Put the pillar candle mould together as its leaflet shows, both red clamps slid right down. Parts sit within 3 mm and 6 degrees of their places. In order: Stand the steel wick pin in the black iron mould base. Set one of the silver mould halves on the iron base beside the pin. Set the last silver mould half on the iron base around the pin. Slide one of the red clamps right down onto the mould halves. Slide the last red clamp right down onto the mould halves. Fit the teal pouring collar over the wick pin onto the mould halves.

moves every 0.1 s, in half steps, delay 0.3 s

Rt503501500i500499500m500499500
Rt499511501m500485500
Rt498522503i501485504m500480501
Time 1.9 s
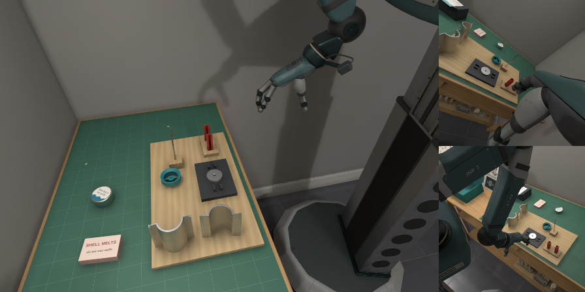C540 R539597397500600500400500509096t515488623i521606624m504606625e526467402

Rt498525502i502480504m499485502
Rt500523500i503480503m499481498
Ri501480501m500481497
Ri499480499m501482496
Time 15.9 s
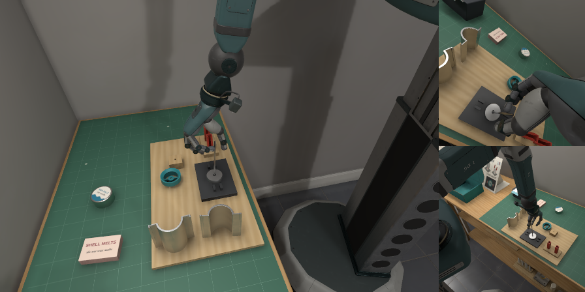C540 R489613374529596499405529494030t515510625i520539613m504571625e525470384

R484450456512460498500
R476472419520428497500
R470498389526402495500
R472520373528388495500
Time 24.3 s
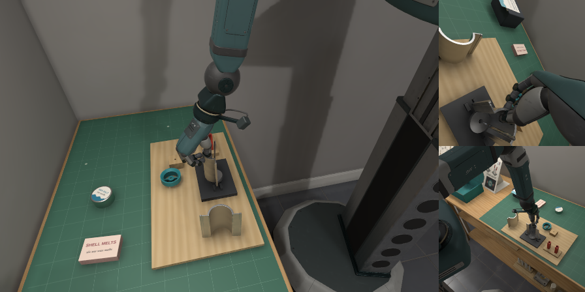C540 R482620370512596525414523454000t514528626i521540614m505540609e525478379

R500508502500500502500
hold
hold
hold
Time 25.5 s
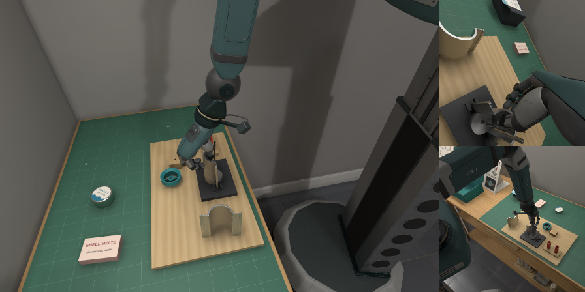C540 R482623370511596525414522454012t517518625i522544618m504545615e524481379

Rt499504500i499501501
Rt500503500
Rt501502500
hold
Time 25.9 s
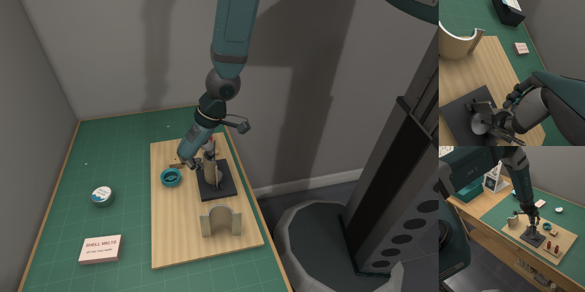C540 R482623370511596525414522454012t514518625i522547621m505543614e524481379

hold
R500496500
R500488500
R498470498
R495454495498502498500
R494450489493514493500
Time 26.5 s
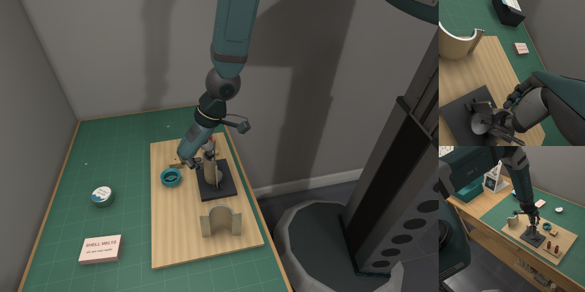C540 R482622370511596525414522454010t515521625i521547621m505543614e524480379

R497454482488530488500
R503472473480552479500
R509490468477572472500
R514504465476582470500
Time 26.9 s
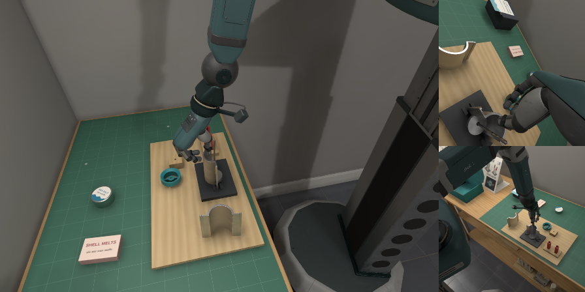C540 R481613369515597521412523459010t515521625i521547621m505543614e525473379

R516506463481584471500
R518506462485584472500
R516504463489584471500
R518504462493584473500
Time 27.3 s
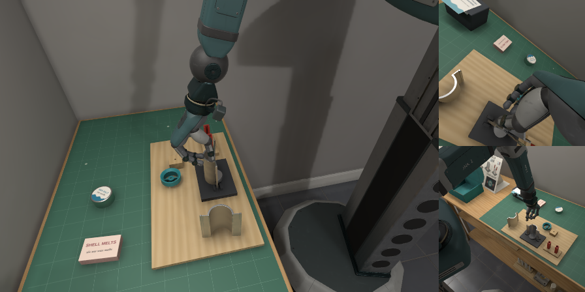C540 R485611360539591488408540507010t515521625i521547621m505543614e526472376

R520504462497584474500
R522504462502582475500
R524504461506580477500
R521504460509578480500
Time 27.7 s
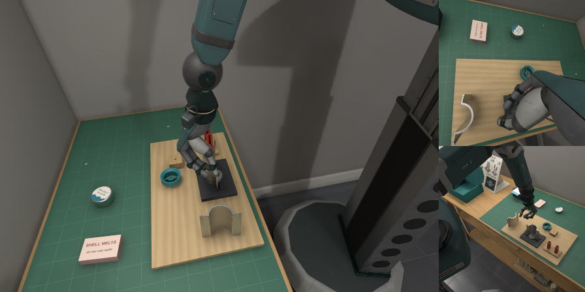C540 R488612352540583461432555547010t515521625i521547621m505543614e527473373

R520502462513572481500
R516502473512552486500
R509500484507532493500
R505500493504514497500
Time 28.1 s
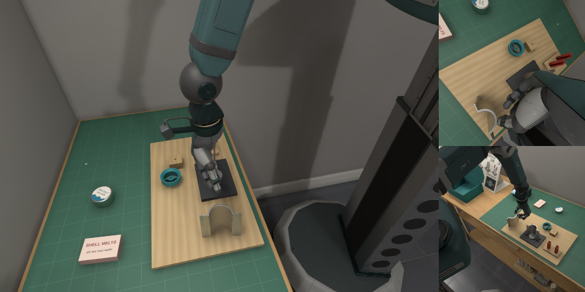C540 R492613343526580445477560577010t515521625i521547621m505543614e528475366

hold
hold
R498500502500500500500
Rt500493500i499496497m501496495
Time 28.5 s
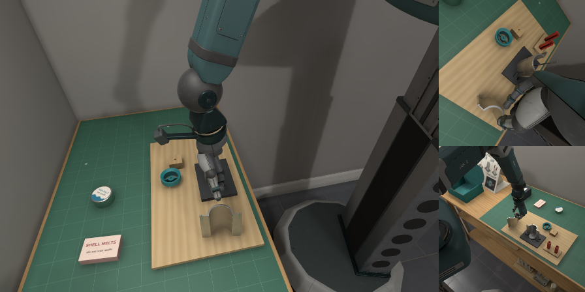C540 R494613340518581445497557582010t515521625i521547621m505543614e530477363

R500500500t500489500
hold
Ri500497497m500499497
hold
Ri500498497
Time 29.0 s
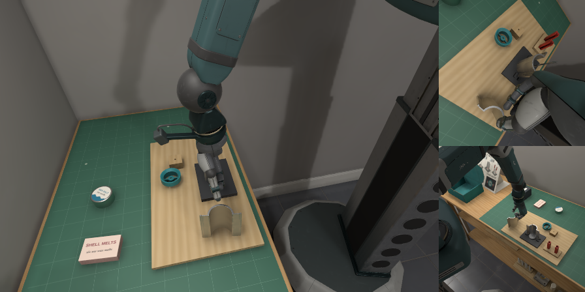C540 R493613340519581445497557582013t515513625i520544618m506539610e530477363

Ri500498498
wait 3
R500510502
R500522502
R500542502
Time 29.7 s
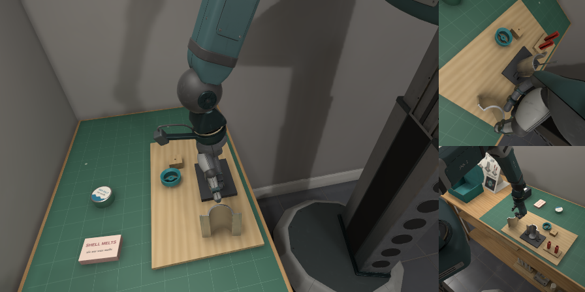C540 R493613340519581445497557582014t515510625i520540614m506539607e530477363

R500554502
R500554500
R500544498
R500530498
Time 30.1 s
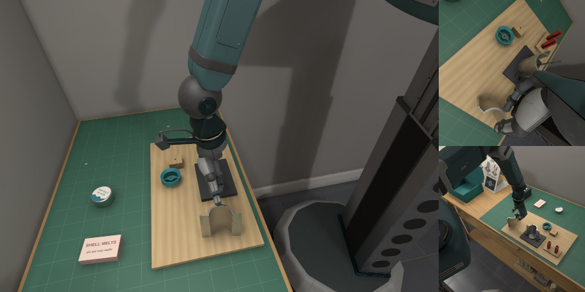C540 R493617340519581445497557582014t515510625i520540614m506539607e529481362

R502516498
hold
R500502500
hold
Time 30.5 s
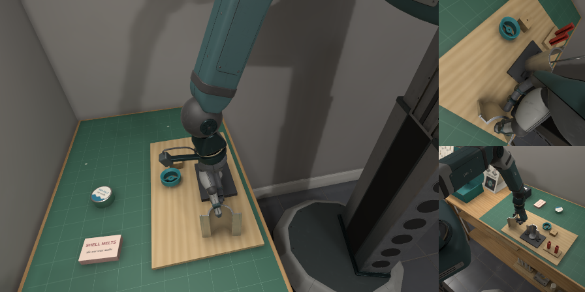C540 R493627340519581445497557582014t515510625i520540614m506539607e529490362

R500500500
hold
hold
hold
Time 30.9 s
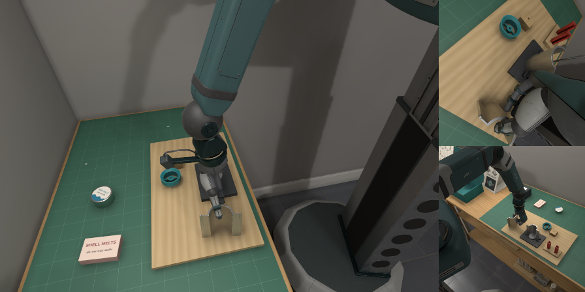C540 R494628340519581445497557582014t515510625i520540614m506539607e529491362

R500498500
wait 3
Rt498513501
Rt497512501
Rt498513500
Rt500514499
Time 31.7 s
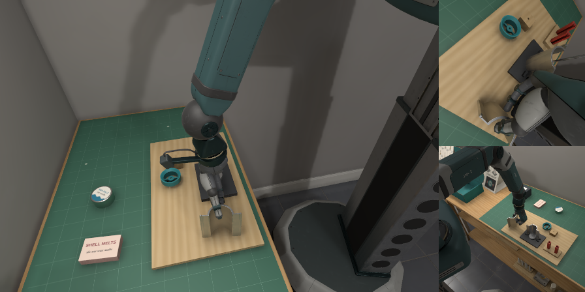C540 R494627340519581445497557582012t514512625i520540614m506539607e529491362

Rt500514499i500500499
Rt500513499i500499498
Rt500514499i500498497m500498500
Rt501516498i499495497m500496500
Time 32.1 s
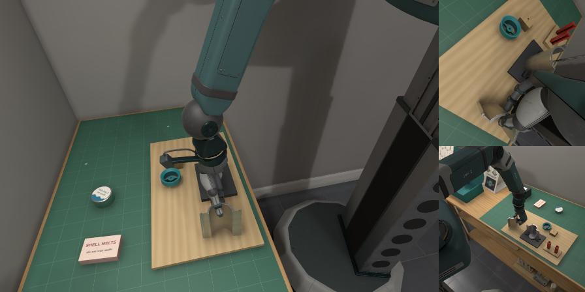C540 R493627340518581445497557582002t512523625i520540615m505539607e529491362

Rt502518497i500493496m500494499
Rt504522495i500493497m499493497
R500500500
Rt505521495i500499500m500498496
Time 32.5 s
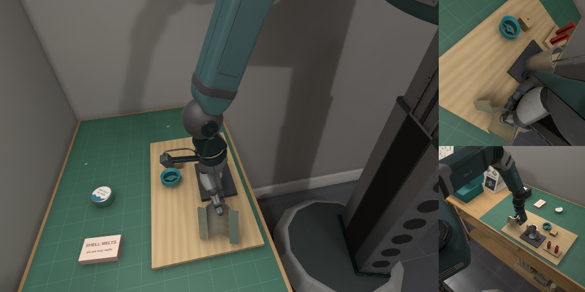C540 R494627340519581445497557582000t512528626i520541614m505541610e529491362

Rt505523493
R500498500t505524493i500498497m500498496
R500494500t505524493i500496496
R502480500502502498500t505523492i499493495
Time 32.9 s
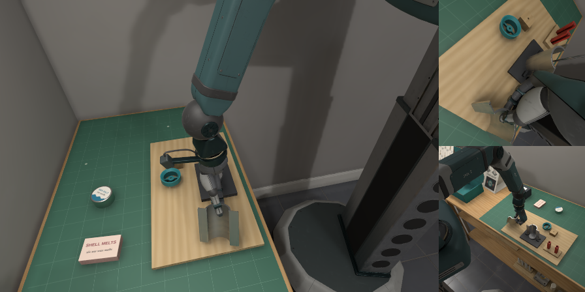C540 R494627339519581445497557582000t514529626i520541615m505542611e529491362

R505466505504508497500t504523492i499492494
R524456520509530492500
R547452538516550485500
R568456565521564482500
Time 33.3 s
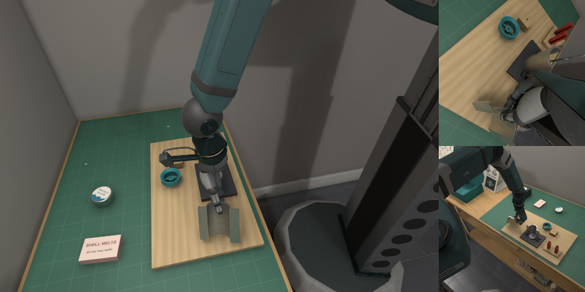C540 R494625339519581445498556583000t514532625i521543615m505544610e529489362

R578464588524570484500
R572476607524576488500
R551486615525578490500
R510500612523578490500
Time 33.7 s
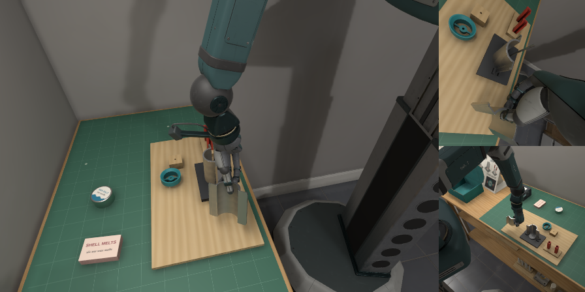C540 R506615352505587452539543581000t515532625i521543615m505544610e529475365

R473512598521572492500
R461516568515554495500
R469512534510530498500
R484504511504512499500
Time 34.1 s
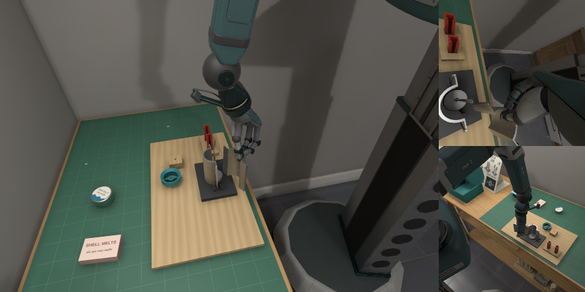C540 R510614373489593466576530558000t515532625i521543615m505544610e526472375

hold
hold
hold
hold
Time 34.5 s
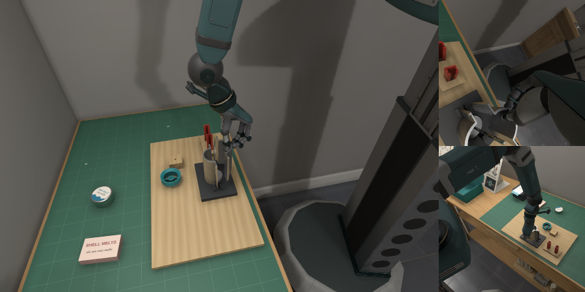C540 R505616380485595474586525544000t515532625i521543615m505544610e524477383

hold
R495498493504506499500
R489498486508512501500
R484498478510518500500
R482500477512518500500
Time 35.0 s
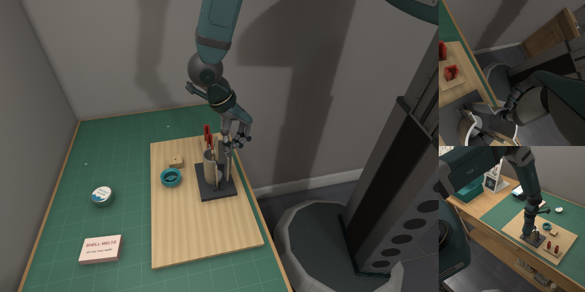C540 R505616380485595474586525544000t515532625i521543615m505544610e524477383

R485506484508512501500
R491512494
R496514501
R500514502
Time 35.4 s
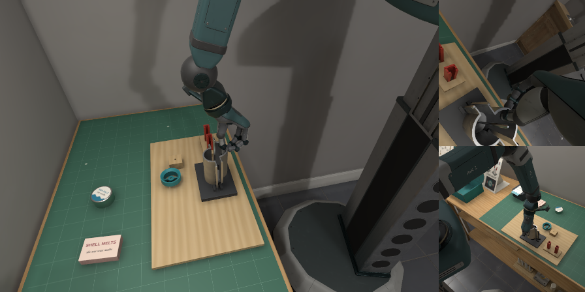C540 R502616377483597483591522536000t515532625i521543615m505544610e524479379

R500514502
R498514502
R499514506
R497510509498500502500
